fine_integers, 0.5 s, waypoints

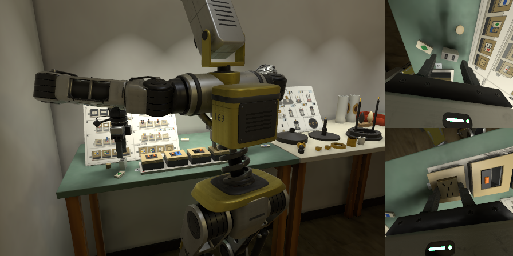R 251 -135 73, -11 3 -99, 22 98 0, 44. L 378 270 72, 0 0 -100, 90 -43 0, 59. Base. Camera -608 460 429, 85 -45 -26, -47 -88 -2
25129,-13477,7286,-3307,-30080,-198,4411,37755,27021,7177,-26571,-16742,-12,5908,0,0,0

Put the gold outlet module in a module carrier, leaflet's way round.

25092,-13496,6572,-3311,-30079,-192,3297,37758,27019,7177,-26571,-16741,-12,5908,-4,1,1
